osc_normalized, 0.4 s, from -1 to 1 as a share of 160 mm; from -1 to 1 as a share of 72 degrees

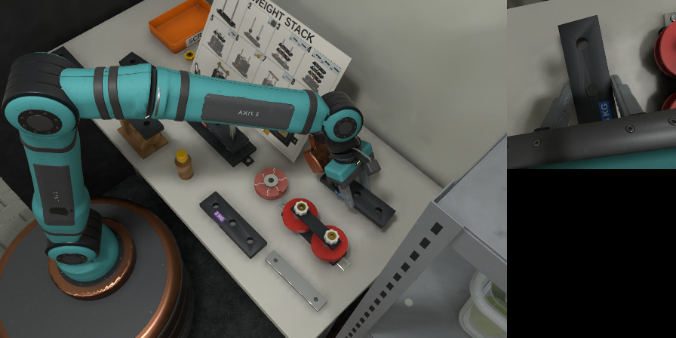R 370 -674 48, -14 -41 -90, -95 32 0, 52. Camera -195 -676 1001, 47 22 -85, 43 -91 0

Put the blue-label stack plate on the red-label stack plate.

[0.005, 0.068, 0.581, 0.001, -0.002, -0.010, 0.35]
